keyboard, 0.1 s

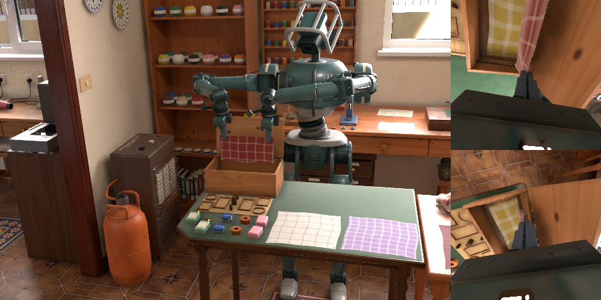R -39 732 2170, 7 96 26, 26 -27 93, 2. L 156 732 2113, 1 96 29, 26 -28 92, 2. Base. Camera 1740, -2 35 94, 100 5 0

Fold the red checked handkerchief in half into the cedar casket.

R> f11 w3 x1 L> d1 f12 w3 i1 x1
